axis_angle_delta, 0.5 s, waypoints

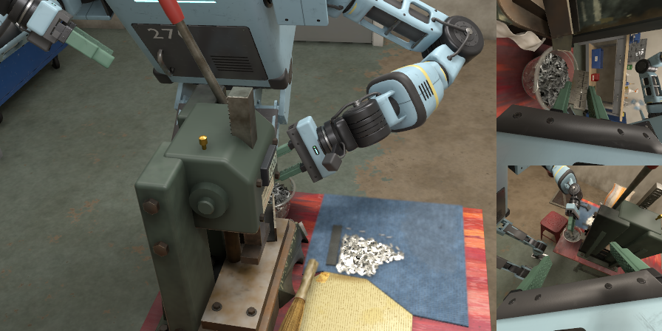R 446 -24 369, -16 73 -67, 82 47 32, 110. L 354 210 91, 24 -87 -43, -24 -48 84, 30. Camera 1259 465 786, -77 -25 -59, -25 97 -8

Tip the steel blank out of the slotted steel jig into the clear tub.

right position: 0.0 0.0 0.0
left position: 0.0 -0.2 0.0; rotation: -0.24 0.86 0.44 10.7; gripper: 1.6
